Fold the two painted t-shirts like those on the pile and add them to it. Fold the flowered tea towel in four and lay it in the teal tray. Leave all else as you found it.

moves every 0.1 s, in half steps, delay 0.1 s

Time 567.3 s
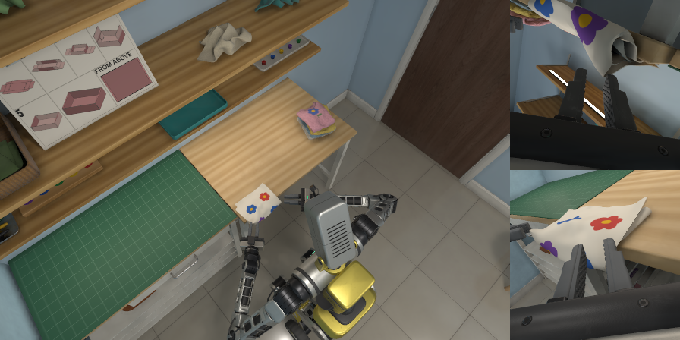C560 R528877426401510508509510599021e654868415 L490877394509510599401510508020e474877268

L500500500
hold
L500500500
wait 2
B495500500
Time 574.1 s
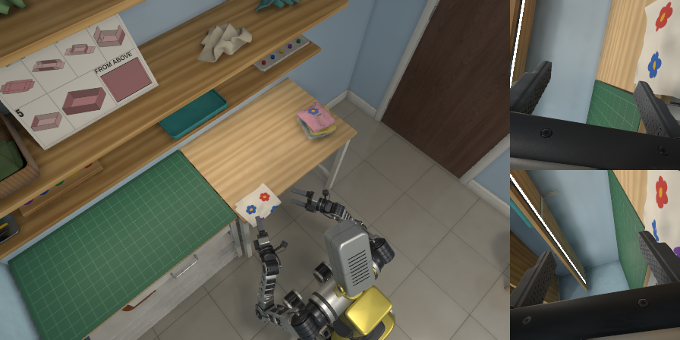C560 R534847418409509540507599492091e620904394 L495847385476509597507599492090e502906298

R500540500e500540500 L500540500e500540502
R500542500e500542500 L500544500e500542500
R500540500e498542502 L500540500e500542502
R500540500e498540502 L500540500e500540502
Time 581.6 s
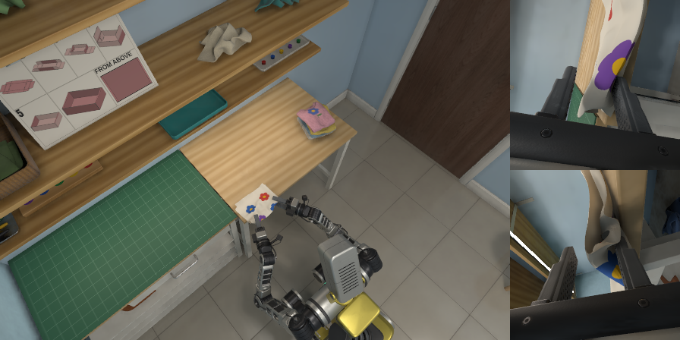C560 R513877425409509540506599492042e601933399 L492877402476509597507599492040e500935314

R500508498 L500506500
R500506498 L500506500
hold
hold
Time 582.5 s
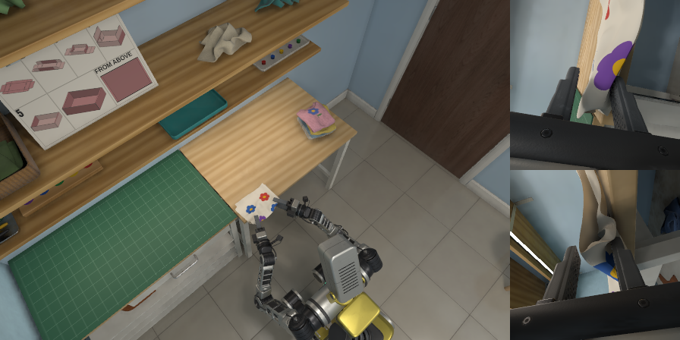C560 R514878424409509540507599492035e602934398 L492878402476509597507599492034e500935313

R507498493 L503498496
R505498493500500500494 L503498496500500500494
R503502496
R502504498500500500493 L500504500500500500489
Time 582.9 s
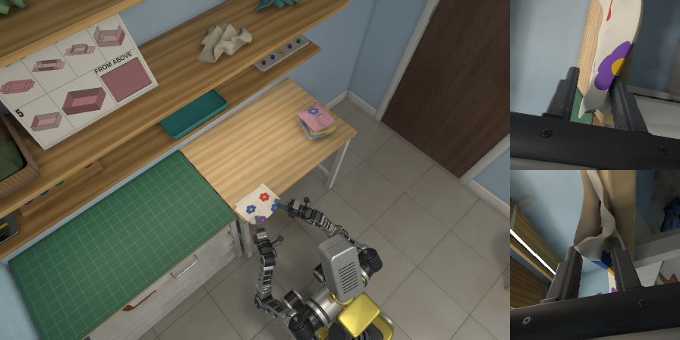C560 R515878422409509540506599492029e602935398 L493878401476509597507599492028e500935313

R502506498 L500506500
R500506498500500500493 L500506500500500500493
R500506498 L500506500
R500504498500500500496 L500506500500500500496
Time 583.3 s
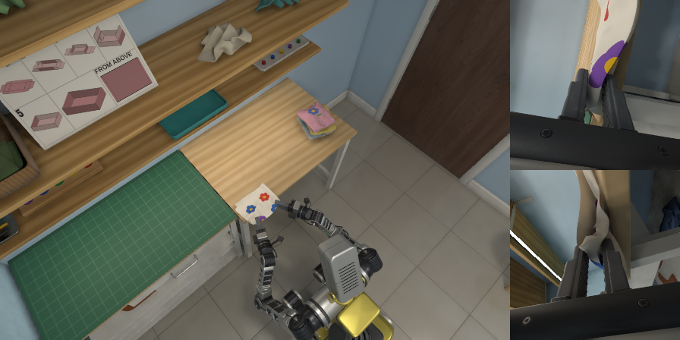C560 R516879422409509540506599492017e603936397 L493879401476509597507599492016e500936312

R500504500 L500504498
R500506500500500500496 L500504498500500500496e493500493
R500506500 L500506500e491500490
R500504500500500500497 L500504500500500500497e493500493
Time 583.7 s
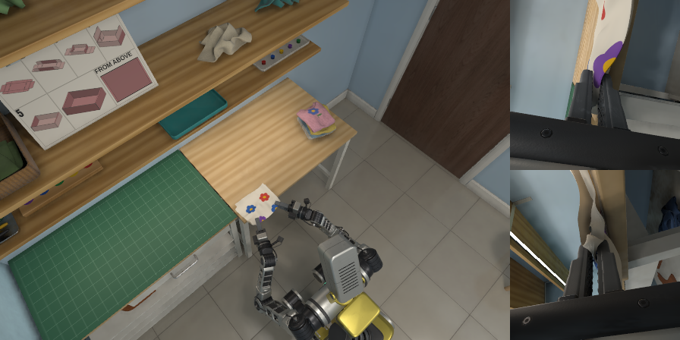C560 R516880422409509540506599492007e603936397 L493880401476509597507599492008e500937311

R502504500 L502504500e495500495
R502504500 L502504500e495500495
R500502500 L500504500e495500493
R500502500 Le495500493
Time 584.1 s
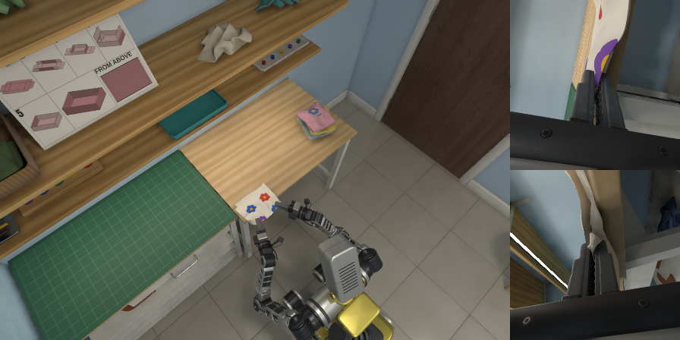C560 R516881422409509540506599492003e604937396 L493881401476509597507599492004e499937310

R500502500500500500490 L500502500500500500490
hold
hold
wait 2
R500490500502500500500 L500488500502500502500
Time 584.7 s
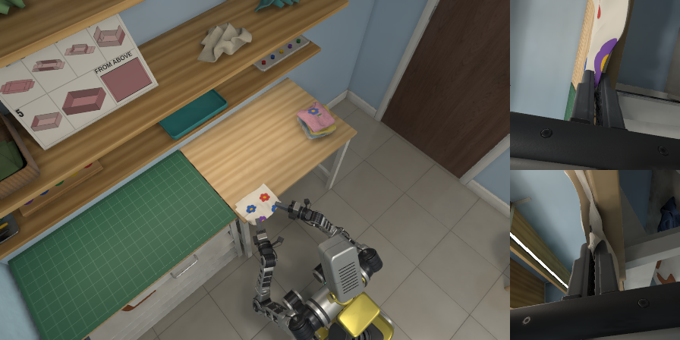C560 R516881422409509540506599492003e604937396 L493881401476510597507599492004e498936309

R500478500506500503500 L500476500503500505500
R498472500505500505500 L500472502505500505500
R498472502505500505500 L498472502505500505500
R500472502505500505500 L498472500506500503500
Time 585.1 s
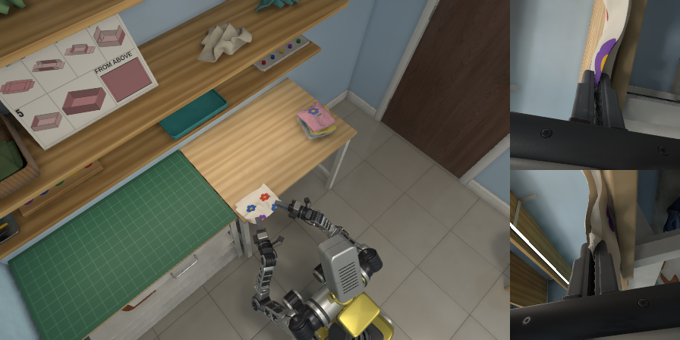C560 R516877422409506540504600495003e603936397 L493877401475506597504600495004e497935310

R500472500 L498472500506500503500
R498470500504500503500 L498470500505500505500
R496466499505500505500e492482515 L498466500505500505500
R496466497507500505500 L498464500505500505500
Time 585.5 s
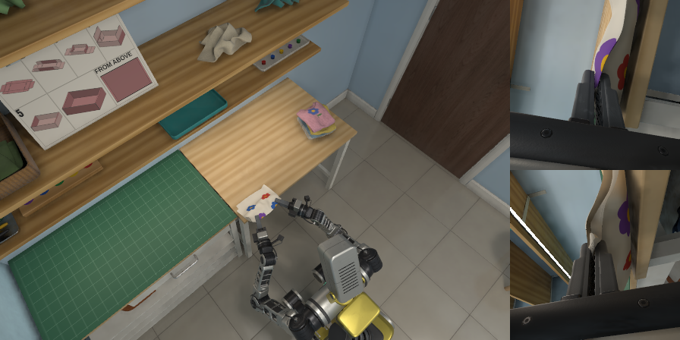C560 R515870422409502540502600498003e600933399 L492870401475502597501600498004e495932312

R498466498507500505500 L496466499505500505500
R498466500505500505500 L496466497505500505500
R496464499505500505500 L496466497507500505500e496486512
R496464497505500505500 L496466497507500505500e498486512
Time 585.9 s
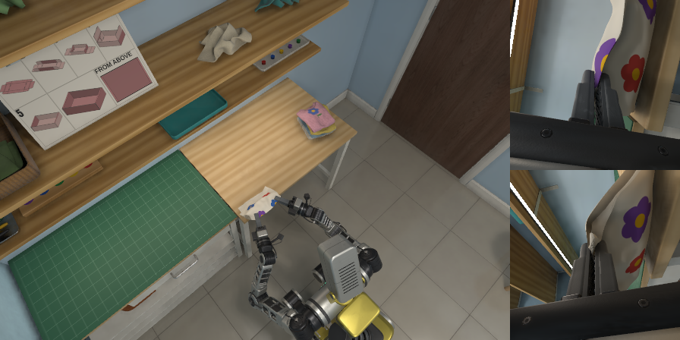C560 R515863422409497540498600503003e598929401 L492863401475497597497600502004e493928315

R496466497505500505500 L496466497505500505500e496484512
R495466495505500505500 L495464495506500503500
R493466493 L493466493504500503500
R493466491504500503500 L493466491504500503500
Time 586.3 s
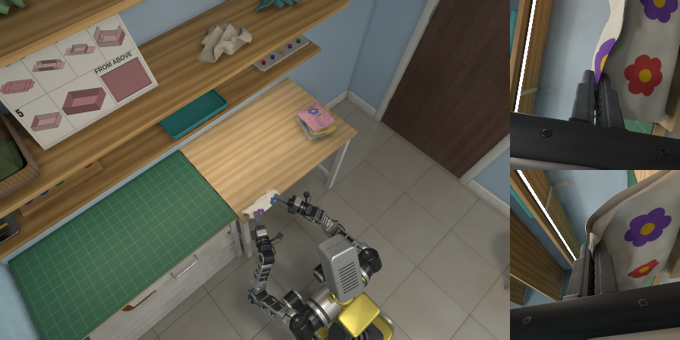C560 R514855421409492540494600506003e595925403 L491855400476493597495600506004e492925317

R494466489504500503500 L493466491504500503500
R494466489503500505500 L493466491504500503500
R493466491503500505500 L494466489503500505500
R493466491504500503500 L493466491503500505500
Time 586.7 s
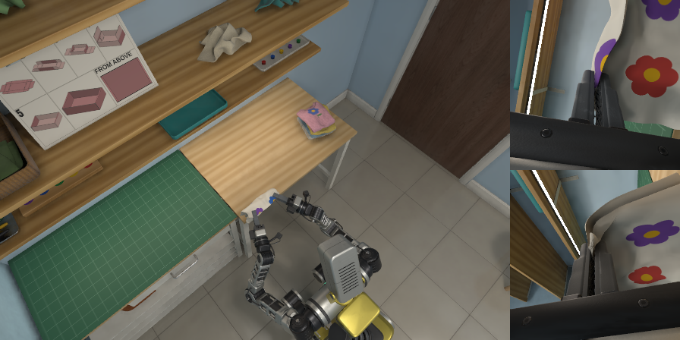C560 R512848419409489540492599509003e590920404 L489848398476490597493599508004e489920319

R495466491504500503500 L493466491506500503500
R497480495 L495480493
R498494498 L498494498
hold
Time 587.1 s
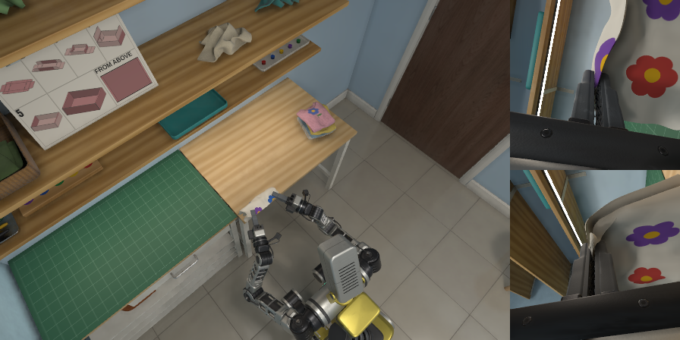C560 R511842418409488540491599510003e587916404 L488842396476487596491599511004e487916319

hold
hold
hold
hold
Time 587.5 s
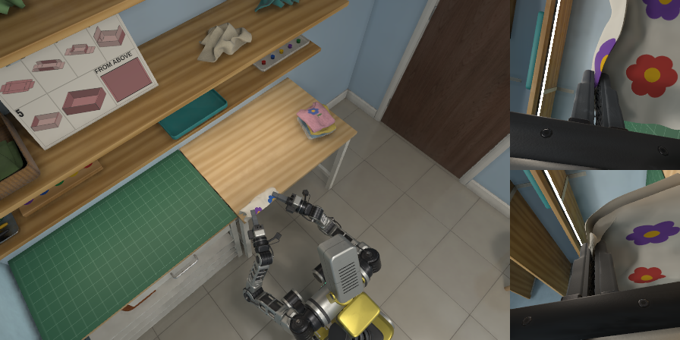C560 R511842417409487540491599510003e587916404 L488842396476487596491599511004e487916319

hold
hold
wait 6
R500498500 L500498500
R500494500e506492503 L500494500e504494503
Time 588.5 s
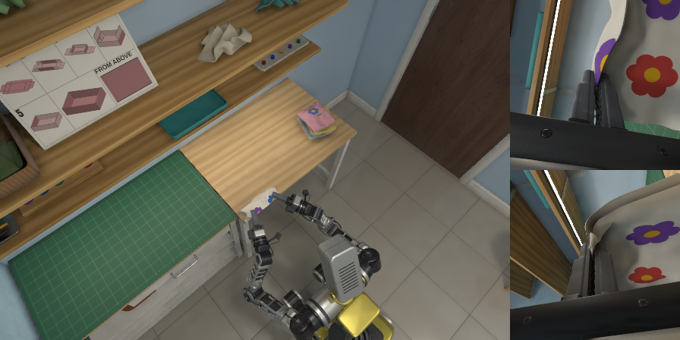C560 R511842417409487540491599510003e587916404 L488842396476487596491599511004e487916319

R500488500e506486503 L500486500e504488503
R500480500e502482500 L500480500e502480502
R500476500e500476500 L500476500e500474500
R500468500e500468500 L500468500e500468500
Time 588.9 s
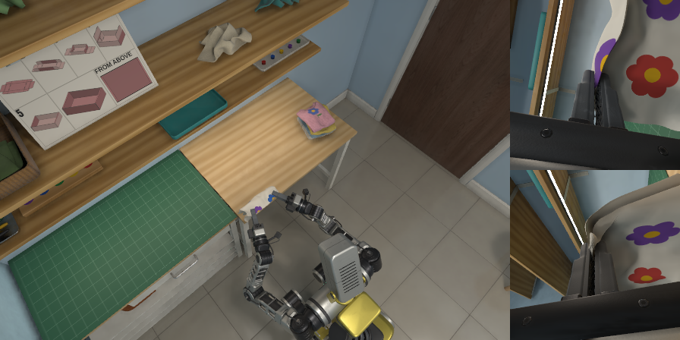C560 R511839417409487540491599510003e587913404 L488839396476487596491599511004e488913320

R500462500e502462500 L500462500e500462500
R500456500e500458500 L500456500e500456502
R502452500e498454502 L500452500e497452504
R500452500e496454501 L500452500e497452504
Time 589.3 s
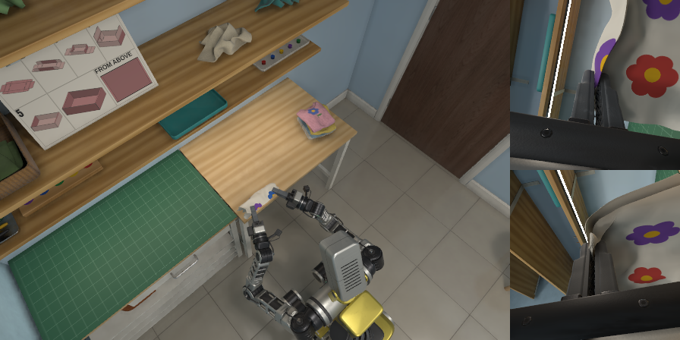C560 R511830417409487540491599510003e587905405 L488830396476487596491599511004e488905320

R500454500e498456500 L500456500e500456502
R500456500e500458500 L500456498e500456500
R500460500e502460500 L500458498e500458500
R500460500e500462500 L500460500e500458500
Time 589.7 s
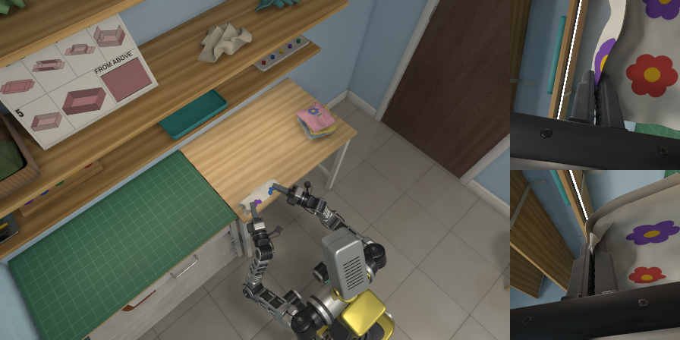C560 R511820417409487540491599510003e587895405 L488820396476487596491599511004e487895320

R500462500e500464498 L500462500e500462500
R500460500e500462500 L500460500e500460500
R500462500e502462500 L500462500e500460500
R500462500e502462500 L500462500e502462500
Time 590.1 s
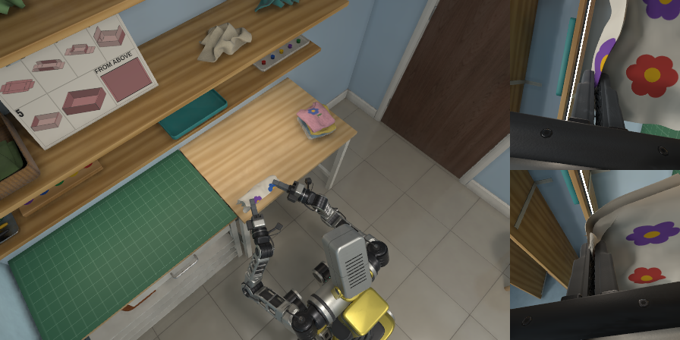C560 R511811417409487540491599510003e587886405 L488811396476487596491599511004e487886320

R500460500e500460500 L500460500e502460500
R500460500e500460500 L500458500e500458500
R500460500e500462500 L500460500e500460500
R500462500e500462500 L500462500e500462500
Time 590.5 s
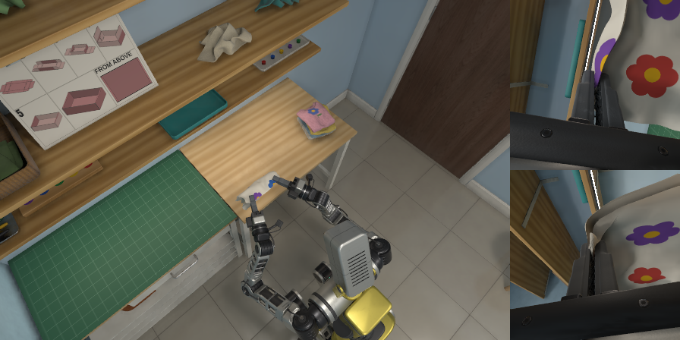C560 R511804417409487540491599510003e587877405 L488804396476487596491599511004e487878320

R500462500e500462500 L500462500e500462500
R500460500e500462500 L500460500e500460500
R500460500e500460500 L500460500e500460500
R500460498e500462500 L500462500e500460500
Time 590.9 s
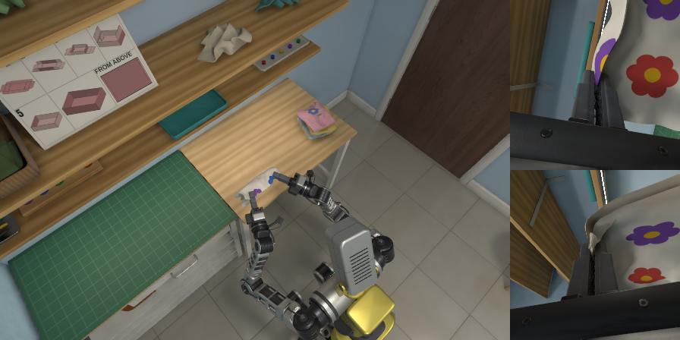C560 R511794417409487540491599510003e587869405 L488794396476487596491599511004e487869320

R500462500e500462500 L500462500e500462500
R500464500e502464498 L500464500e502464500
R500460500e502460500 L500460500e502460500
R500458500e502460500 L500458500e500458500
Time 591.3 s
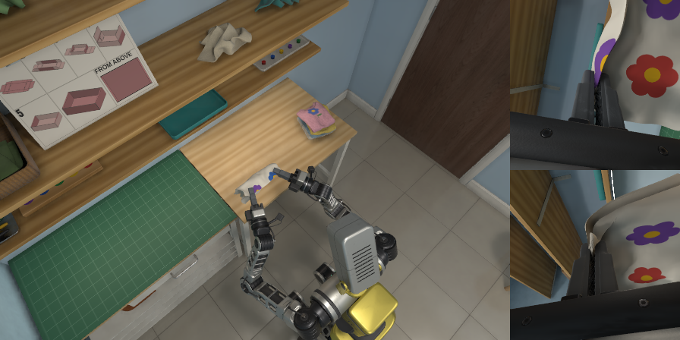C560 R511786417409488540491599510003e587860405 L488786397476487596491599511004e487861320

R500456500e500458500 L502456498e500456502
R500460500e500460500 L500460500e500458500
R502462500e500462498 L500462500e500460500
R500460500e500462500 L500460500e500460500
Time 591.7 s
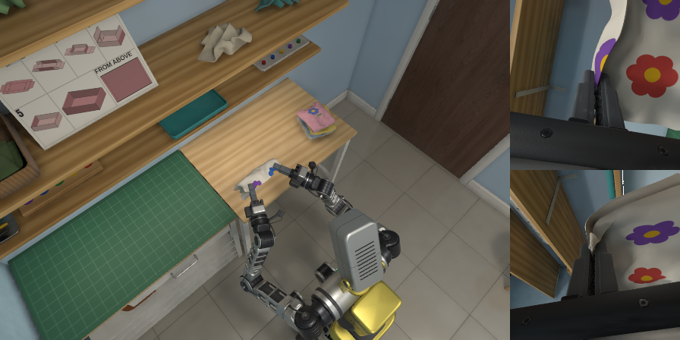C560 R511777417409487540491599510003e587851405 L488777396476487596491599511004e487852320

R500460500e500460500 L500460500e500460500
R500460498e500460500 L500460500e500460500
R500462500e502464498 L500462500e500462500
R500458500e500460500 L500460500e500458500
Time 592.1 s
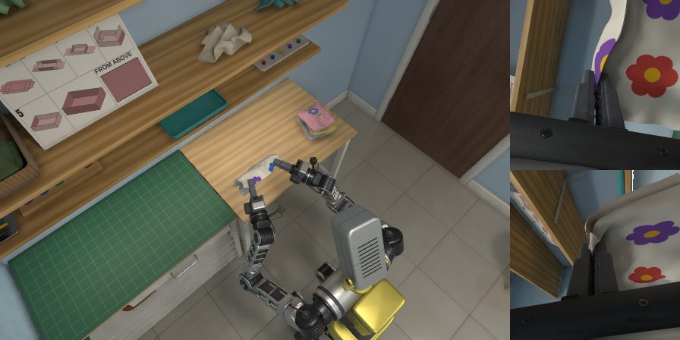C560 R511768417409488540491599510003e587843405 L488768396476487596491599511004e487843320

R500460500e500460500 L500460500e500460500
R500462500e500462500 L500460500e500460500
R500462500e500462500 L500460500e500460500
R500460500e500460500 L500460500e500460500
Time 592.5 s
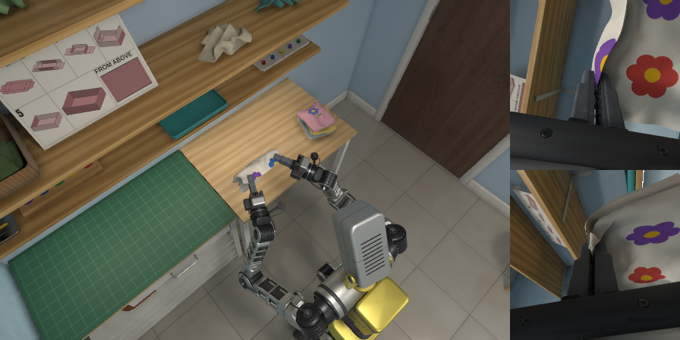C560 R511759417409488540491599510003e587834405 L488759397476487596491599511004e487834320

R500460500e502462500 L500462498e502462500
R500460500e500462500 L500462500e502462500
R500462500e500462500 L500460500e500460500
R500462500e500462500 L500462500e500460500
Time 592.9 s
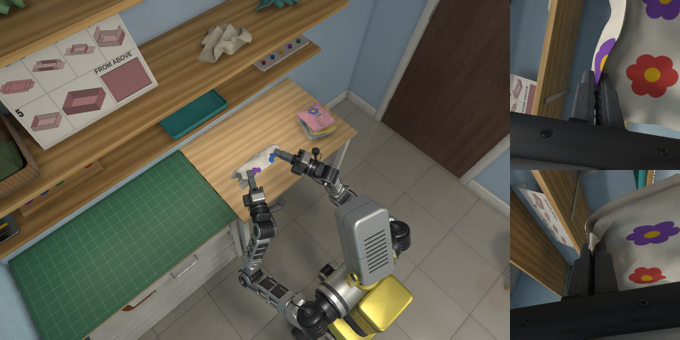C560 R511752417409487540491599510003e587825405 L488752396476487596491599511004e487826320

R500466500e502466498 L500466500e500464498
R500472500e505470497 L500472500e503470496
R500478500e505478497 L500478500e503476496
R500484500e502484498 L500484500e502484498
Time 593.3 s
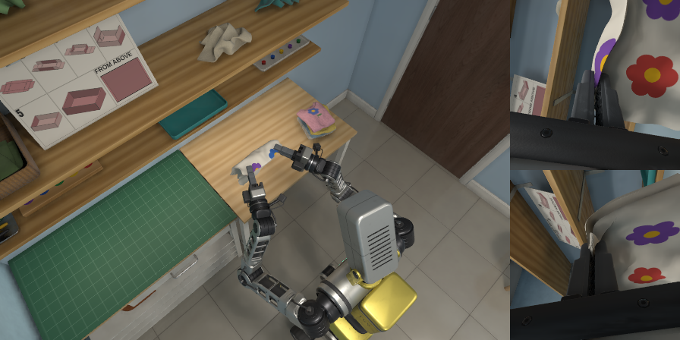C560 R511744417409488540491599510003e587818405 L488744396476487596491599511004e488818320

R500490500 L500492500
hold
hold
hold
hold
